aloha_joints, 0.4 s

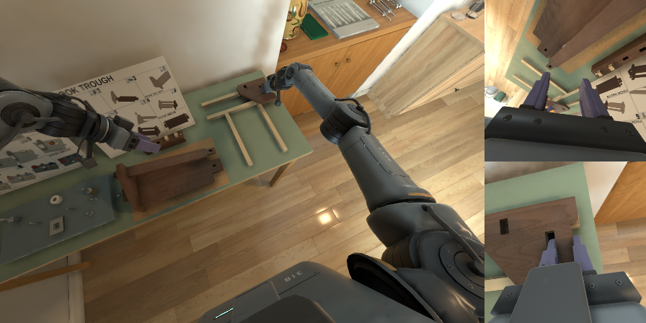R joints 67 27 -65 27 -39 -12 71, 782 -404 31, 60 0 -80, 0 -100 0, 28. L joints 102 42 -97 91 -71 25 87, 543 155 242, 0 -41 -91, 85 48 -22, 50. Torso joints 416. Base. Camera 211 -22 703, 33 -14 -93, -39 -92 0
[1.786, 0.727, -1.690, 1.594, -1.242, 0.428, 1.516, 0.53, 1.162, 0.480, -1.131, 0.469, -0.681, -0.212, 1.238, 0.29, 0.416, 0.000, 0.000, 0.000]

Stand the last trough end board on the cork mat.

[1.761, 0.696, -1.700, 1.601, -1.111, 0.336, 1.283, 0.53, 1.138, 0.578, -1.068, 0.698, -0.775, -0.270, 1.332, 0.00, 0.416, 0.000, 0.000, 0.000]
